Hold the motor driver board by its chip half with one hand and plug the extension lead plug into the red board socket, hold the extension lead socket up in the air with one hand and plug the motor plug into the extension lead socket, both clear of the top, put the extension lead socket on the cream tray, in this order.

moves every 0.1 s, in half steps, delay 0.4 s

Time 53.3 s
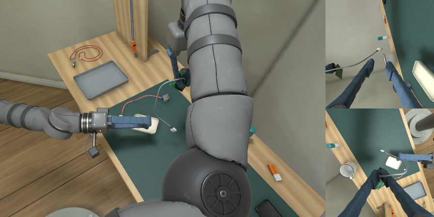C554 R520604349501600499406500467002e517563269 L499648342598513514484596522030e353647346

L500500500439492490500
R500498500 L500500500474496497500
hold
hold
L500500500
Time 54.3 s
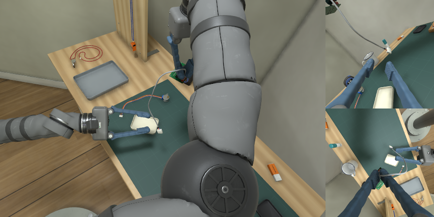C554 R519598349500600500405500469002e516558269 L499648342598512514502569427030e353657329

hold
hold
hold
hold
hold
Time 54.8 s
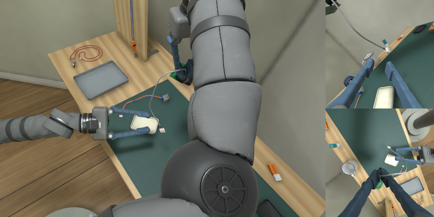C554 R519598349500600500405500468002e516558269 L499648342598512514502569427030e353657329

hold
hold
hold
R500500500500486500500
R500500500500470500500
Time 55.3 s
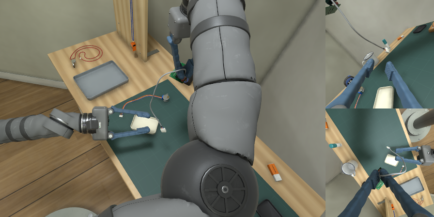C554 R519598349500600500405500468002e516558269 L499648342598512514502569427030e353657329

R500500500500446500500
R500500500500424500500
R500500500501402498500e499516506
R500500500501386498500e498510503
R500500500501380498500e499502502
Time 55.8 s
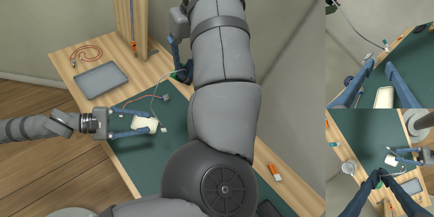C554 R519598349500600500408500461002e516559269 L499648342598512514502569427030e353657329

R498500499498382499500e499500502
R489498498500406500500e501494498 L500498500497502498500
R479498497500432500500e502494497 L500498500494502494500
R468494495500450500500 L501496498491504492500
R460494493500456500500 L501496498490506489500
